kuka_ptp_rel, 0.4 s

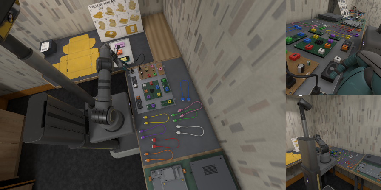R joints -69 60 27 69 130 -106 24, 224 393 71, 59 -6 -81, 0 -100 7, 20, tips 13 17 104, 13 62 105, 5 37 62. Torso joints 530. Base. Camera 307 -238 903, -2 41 -91, 97 -22 -12

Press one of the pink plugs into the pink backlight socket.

PTP_REL {A1 1.48, A2 -12.83, A3 3.35, A4 8.61, A5 -2.83, A6 -1.34, A7 -8.07}
GRIP(19.5)
